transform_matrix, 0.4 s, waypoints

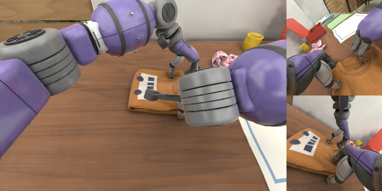R 453 -120 23, 10 -4 -99, 92 -37 11, 50, tips 15 14 125, 21 79 126, 4 79 125, -13 80 121. L 590 -138 24, 0 5 -100, -4 100 5, 50, tips 15 -15 125, 21 -79 125, 4 -80 125, -12 -80 122. Base. Head 0 49. Camera 210 0 348, 66 0 -75, 0 -100 0
right matrix: 0.370 0.924 0.098 0.453 0.929 -0.368 -0.039 -0.120 0.000 0.106 -0.994 0.023; gripper: 0.050; thumb: 0.015 0.014 0.125; index: 0.021 0.079 0.126; middle: 0.004 0.079 0.125; ring: -0.013 0.080 0.121
left matrix: -0.999 -0.041 -0.002 0.590 -0.041 0.998 0.051 -0.138 0.000 0.051 -0.999 0.024; gripper: 0.050; thumb: 0.015 -0.015 0.125; index: 0.021 -0.079 0.125; middle: 0.004 -0.080 0.125; ring: -0.012 -0.080 0.122
base: 0.000 0.000 0.000
head: -0.001 0.851

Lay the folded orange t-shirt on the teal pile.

right matrix: 0.370 0.924 0.099 0.453 0.929 -0.368 -0.038 -0.120 0.001 0.106 -0.994 0.015
left matrix: -0.999 -0.040 -0.002 0.590 -0.040 0.998 0.051 -0.138 0.000 0.051 -0.999 0.016; gripper: 0.049; thumb: 0.015 -0.014 0.125; index: 0.021 -0.078 0.125; middle: 0.004 -0.079 0.125
head: -0.001 0.847
